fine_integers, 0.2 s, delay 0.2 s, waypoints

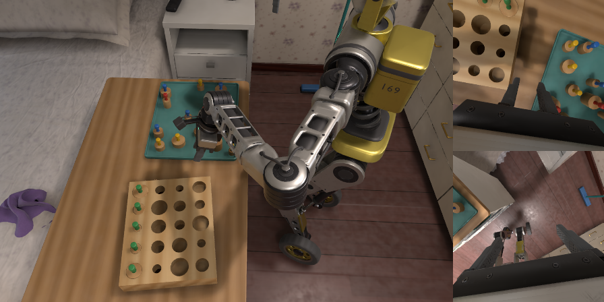R 379 -270 250, 0 0 -100, 0 -100 0, 110. L 365 394 121, 27 16 -95, 51 -86 0, 36. Base. Camera 13 878 923, 28 -53 -80, -89 -46 -1
37939,-26974,24960,31409,-18,10,11000,36534,39378,12077,-29082,-8054,-4723,3620,0,0,0

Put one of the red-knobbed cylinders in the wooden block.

37942,-26980,24956,31414,-19,12,11000,36017,29100,12006,-30059,-5003,-4800,3620,-1,6,-1
